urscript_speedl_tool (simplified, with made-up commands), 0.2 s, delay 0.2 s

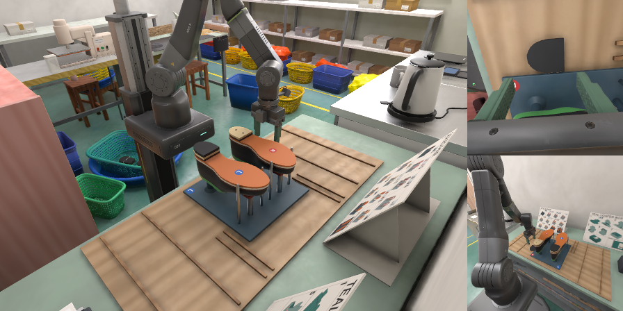R 99 532 890, -1 100 -1, 71 0 -71, 76. Base. Camera 650, -2 56 83, 100 3 0

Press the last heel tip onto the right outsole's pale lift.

speedl(in_tool([-0.001, 0.004, 0.044, 0.00, 0.00, 0.00]), a=5)
rq_move(79)
set_base([0.000, 0.000, 0.00])
